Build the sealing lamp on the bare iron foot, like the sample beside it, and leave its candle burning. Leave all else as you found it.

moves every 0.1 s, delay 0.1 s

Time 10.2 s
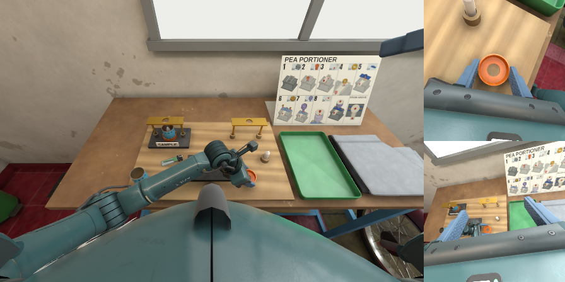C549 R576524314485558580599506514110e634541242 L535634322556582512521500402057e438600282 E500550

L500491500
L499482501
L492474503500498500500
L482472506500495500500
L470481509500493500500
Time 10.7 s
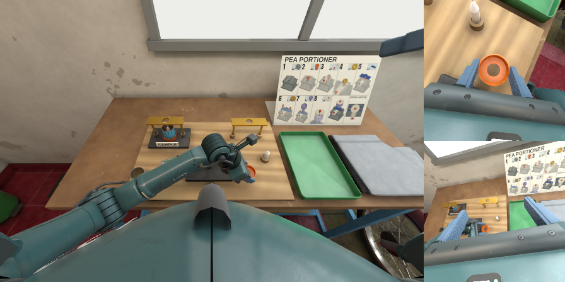C549 R576524314485558580599506514110e634541242 L533626322556582513523500403057e437599283 E500550

L460492512500491500500e471502491
L455498513500490500500
L455499513500490500500
L458499512500490500500
L463499511500491500500
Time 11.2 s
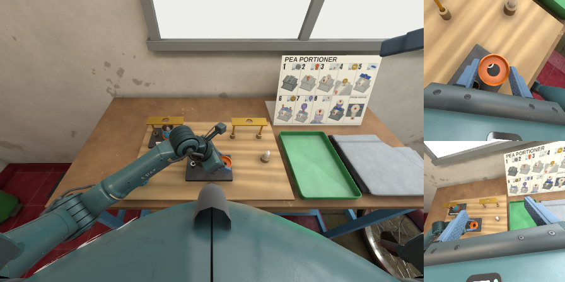C549 R576524314485558580599506514110e634541242 L510622329553582523540500408057e422598280 E500550

L473502507500493500500
L485505504500496500500
L494504502500498500500
L498502501
hold
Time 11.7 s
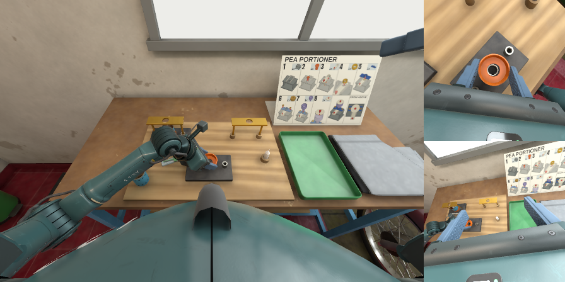C549 R576524314485558580599506514110e634541242 L500623333550582528548500412057e413597276 E500550

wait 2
L501501500
L501502501
L501503500
L500504500
L500506500
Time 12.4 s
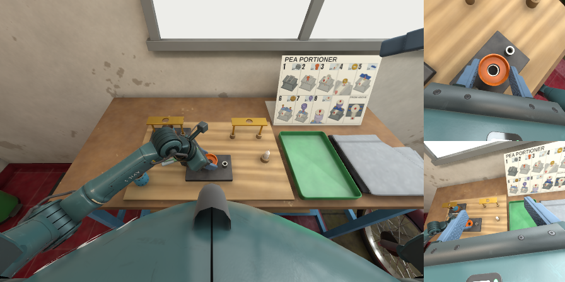C549 R576524314485558580599506514110e634541242 L500624333551582528548500412057e413598276 E500550

L500506500
L500505500
L500505500
L500506500
L500506500
